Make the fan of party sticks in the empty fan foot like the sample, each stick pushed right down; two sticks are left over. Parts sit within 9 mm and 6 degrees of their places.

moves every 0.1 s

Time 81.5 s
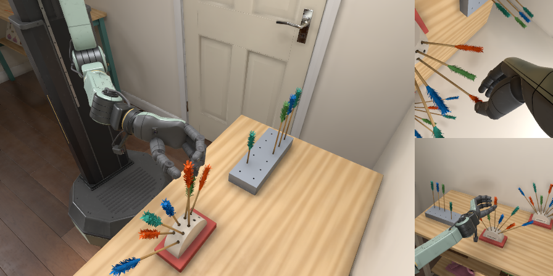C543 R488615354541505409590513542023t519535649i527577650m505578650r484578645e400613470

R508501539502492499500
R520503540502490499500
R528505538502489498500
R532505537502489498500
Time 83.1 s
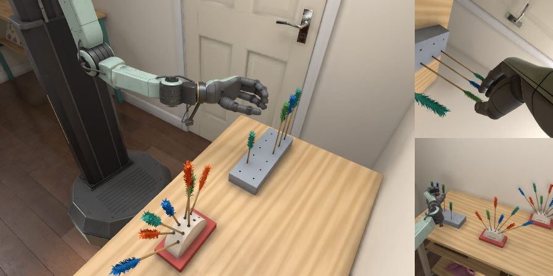C543 R541624423585510449552499586023t519535649i527577650m505578650r484578645e406613474

R531505538502493499500
R530505536501494499500
R526504530
R519502522500497500500
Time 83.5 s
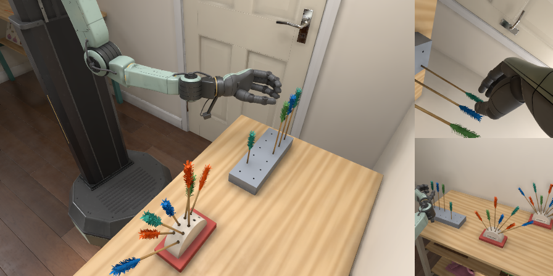C543 R554625439589509455545497589023t519535649i527577650m505578650r484578645e412612474

R511502513
hold
hold
hold
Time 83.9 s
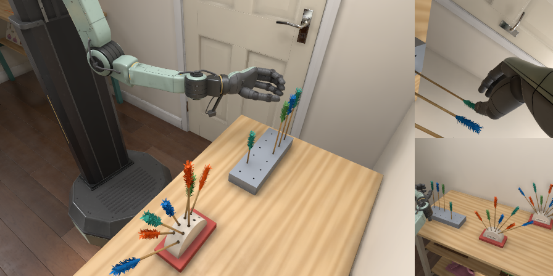C543 R556626443590509457543497590023t519535649i527577650m505578650r484578645e414611474

hold
R509500495501500500500
R518501491
R522502489
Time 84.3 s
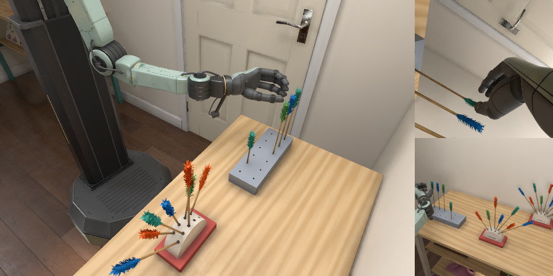C543 R559626441590510457543496590023t519535649i527577650m505578650r484578645e418610472

R521502489
R518501491
R513501494501500500500
R507501497
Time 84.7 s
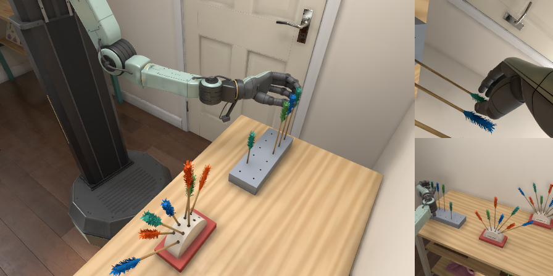C543 R568627437590510457543495590023t519535649i527577650m505578650r484578645e426607468

R502500499500500500500
R500500500
hold
Rt500503500i500497500m500498500r500499500
Rt500507500i500494500m500495500r500496500
